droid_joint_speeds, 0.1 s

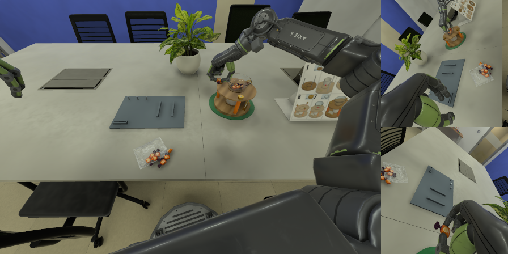R joints 112 55 -104 80 -55 67 140, 537 -267 211, -2 1 -100, 49 87 0, 6, tips 18 31 107, 18 61 108, 7 44 67, -10 41 60, -21 40 54. L joints 125 67 -91 90 125 -89 -29, 424 313 340, 0 0 -100, -48 88 0, 29, tips 15 -25 125, 24 -68 125, 7 -69 125, -10 -40 66, -21 -39 59. Torso joints 292. Base. Head -16 50. Camera 95 -20 506, 61 -17 -77, -27 -96 0

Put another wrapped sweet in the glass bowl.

[0.19, 0.10, -0.42, -0.47, -0.15, -0.25, 0.39, 1.00, 0.000, 0.000, 0.000, 0.000, 0.000, 0.000, 0.000, 0.000, 0.000, 0.000, 0.000, 0.000, 0.000, 0.000, 0.000, 0.01, -0.01, 0.00, -0.01, 0.00, -0.01, 0.00, 0.70, 0.000, 0.000, 0.000, 0.000, 0.000, 0.000, 0.000, 0.000, 0.000, 0.000, 0.000, 0.000, 0.000, 0.000, 0.000, -0.004, 0.000, 0.000, 0.00, 0.00, 0.00]
